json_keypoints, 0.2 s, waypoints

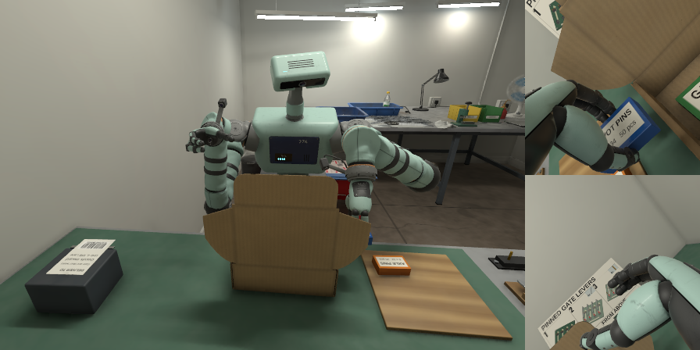R 605 -170 299, 70 71 0, 71 -70 0, 60, tips 13 3 105, 18 75 106, 3 75 105. L 641 134 109, 0 0 -100, -100 0 0, 39, tips 13 -13 104, 18 -64 105, 3 -64 105. Base. Camera 1143 -4 449, -92 -11 -38, -11 99 -1
{"right": {"points": [520.0, -255.0, 298.3, 576.3, -141.8, 298.7, 632.8, -198.0, 298.5], "thumb": [12.9, 3.2, 104.9], "index": [17.7, 75.5, 105.7], "middle": [3.5, 75.5, 105.3]}, "left": {"points": [641.2, 134.1, 229.1, 611.7, 134.4, 109.2, 670.2, 134.2, 109.0], "thumb": [13.2, -12.6, 104.4], "index": [17.9, -63.7, 105.2], "middle": [3.3, -63.9, 105.3]}, "base": [0.0, 0.0, 0.000]}

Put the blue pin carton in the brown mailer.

{"right": {"points": [519.8, -255.0, 298.5, 576.1, -141.9, 298.9, 632.4, -197.8, 298.8], "thumb": [12.8, 3.9, 104.6], "index": [17.7, 76.2, 105.6]}, "left": {"points": [642.9, 79.6, 228.7, 621.2, 79.4, 108.7, 664.7, 79.1, 108.7], "thumb": [14.6, -33.4, 99.8], "index": [17.4, -49.9, 102.3], "middle": [3.5, -55.6, 103.2]}}
